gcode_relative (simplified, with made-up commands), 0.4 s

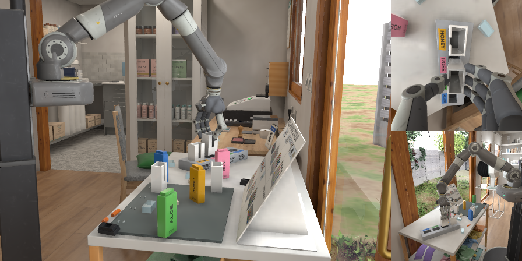R 661 12 140, 1 15 -99, -38 91 14, 29, tips 0 -27 175, 30 25 178, 0 25 178, -30 25 178. Base. Camera -69 -1455 438, 41 90 -17, 91 -41 1

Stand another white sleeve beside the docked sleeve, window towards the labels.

G91 G1 X-3.8 Y-5.0 Z-8.9 A-0.5 B-0.1 C0.1 S14.1
